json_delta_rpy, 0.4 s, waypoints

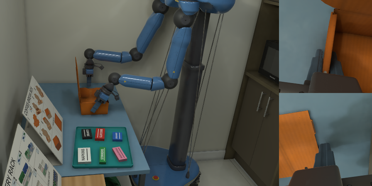R 535 -244 829, 0 0 -100, 1 -100 0, 0. L 541 162 836, 54 6 -84, 1 -100 -7, 15. Base. Camera 702 1742 1648, -24 -88 -40, -97 23 9

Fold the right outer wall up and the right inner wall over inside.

{"right": {"position": {"x": 2.0, "y": 7.8, "z": -17.2}}, "left": {"position": {"x": 0.1, "y": 1.0, "z": -1.1}, "rotation": {"roll": 1.4, "pitch": 0.1, "yaw": 0.0}, "grip": 0.08}}
